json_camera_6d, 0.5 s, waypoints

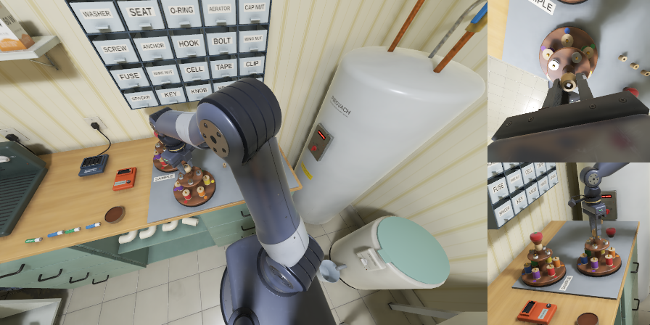R -230 20 653, 0 62 78, 50 -68 54, 31. Base. Camera 700, 1 -62 -78
{"arm": {"position": [-0.230, 0.020, 0.653], "rotation": [-0.864, -0.394, 0.314, 0.503, -0.676, 0.539], "gripper": 0.031}, "base": [0.000, 0.000, 0.000]}

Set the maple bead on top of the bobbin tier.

{"arm": {"position": [-0.230, 0.034, 0.670], "rotation": [-0.867, -0.394, 0.305, 0.498, -0.677, 0.542], "gripper": 0.001}, "base": [0.000, 0.000, 0.000]}
